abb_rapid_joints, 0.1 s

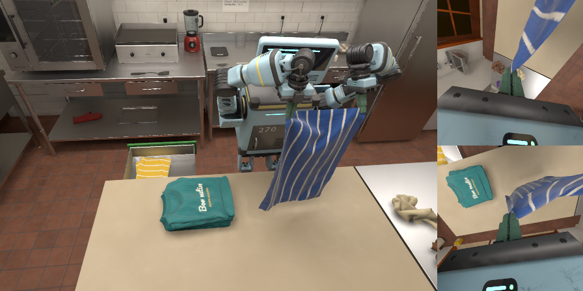R joints 156 15 -95 68 135 -115 62, 382 -86 1429, 1 -2 -100, 1 100 -2, 2. L joints 167 35 -99 96 -64 108 -31, 377 207 1434, 43 17 -89, -90 1 -43, 2. Torso joints 490. Base. Camera 1169 -465 2004, -74 11 -67, 12 99 3
T_ROB_R: MoveAbsJ [156.1,15.2,-95.0,68.5,134.7,-115.3,61.6], vmax, fine, tool0;
T_ROB_R: g_MoveTo 2.4;
T_ROB_L: MoveAbsJ [166.5,35.4,-98.7,95.9,-64.1,108.5,-31.1], vmax, fine, tool0;
T_ROB_L: g_MoveTo 2.0;
Set_torso [489.8];
Set_base [0.0,0.0,0.0];

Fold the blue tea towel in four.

T_ROB_R: g_MoveTo 0.0;
T_ROB_L: MoveAbsJ [166.5,35.4,-98.7,96.0,-64.1,108.4,-31.1], vmax, fine, tool0;
T_ROB_L: g_MoveTo 2.9;
Set_base [0.1,-0.2,0.0];
